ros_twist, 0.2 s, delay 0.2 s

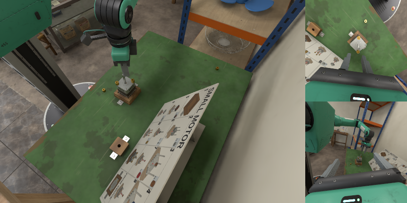R 323 -310 329, 14 99 -7, 90 -10 42, 110. L 507 100 179, 0 0 -100, -57 82 1, 34. Base. Camera 795 -177 617, -27 42 -87, 84 54 0

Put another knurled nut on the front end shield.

right_twist: {linear: {x: 0.000, y: 0.002, z: 0.000}, angular: {x: 0.00, y: 0.00, z: 0.00}}
right_gripper: {position: 0.110}
left_twist: {linear: {x: 0.196, y: 0.140, z: -0.057}, angular: {x: 0.03, y: 0.03, z: 1.75}}
left_gripper: {position: 0.034}
cmd_vel: {linear: {x: 0.000, y: 0.000}, angular: {z: 0.00}}
